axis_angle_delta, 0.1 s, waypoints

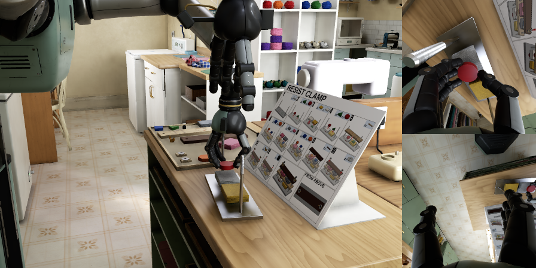R 455 -372 342, 0 0 -100, 0 100 0, 126, tips 0 -75 145, 23 74 147, 0 74 147, -23 74 147. L 529 -19 84, -2 1 -100, 85 -52 -2, 37, tips 0 25 145, 23 -21 145, 0 -29 147, -23 -21 145. Base. Camera 290 -1003 461, 16 95 -28, 99 -17 0

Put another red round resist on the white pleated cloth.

right position: 0.0 0.0 0.0; rotation: -0.73 -0.68 0.09 0.1; thumb: 0.0 0.0 0.0; index: 0.0 0.0 0.0; middle: 0.0 0.0 0.0; ring: 0.0 0.0 0.0
left position: 0.0 0.0 0.0; gripper: 2.3; thumb: 0.0 -0.8 -0.2; index: 0.0 -0.1 0.0; middle: 0.0 1.1 -0.3; ring: 0.0 0.1 0.0
base: 0.0 0.0 0.0
